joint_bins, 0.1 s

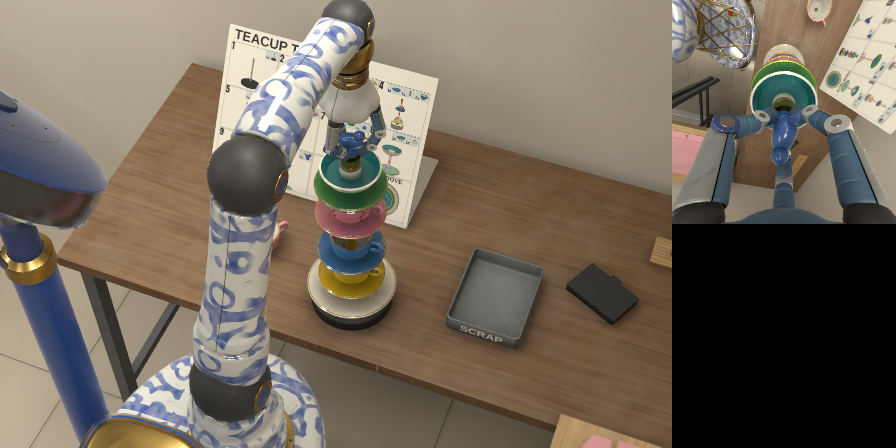R joints 9 11 7 90 -1 79 12, 485 -23 403, 0 0 -100, 97 -24 0, 18, tips 0 -16 145, 14 7 146, -16 9 146. Torso joints 536. Camera -632 -431 1686, 59 23 -78, 34 -94 -2

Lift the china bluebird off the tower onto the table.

128 128 128 128 128 128 128 5 128 128 128 128 128 128 128 128 128 128
